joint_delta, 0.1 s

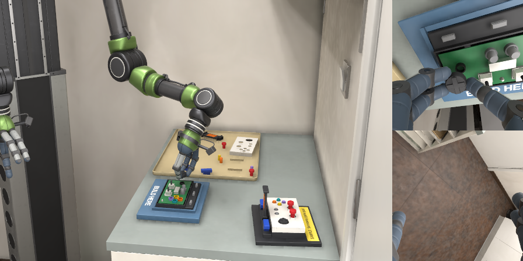R joints 0 -35 130 0 -99 0, 311 -221 1003, 58 0 -82, 82 0 58, 126, tips 0 -75 146, 12 74 147, -12 74 147. L joints 13 7 76 39 -92 101, 460 239 904, -25 -6 -97, 35 -94 -4, 17, tips 0 18 144, 12 -16 146, -12 -16 146. Torso joints 823. Base. Camera 1600 -653 1534, -73 61 -32, 64 77 0

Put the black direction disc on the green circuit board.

R500499501500501500500i500500500m500500500 L498508477505521499485t500491497i500507498m500507498
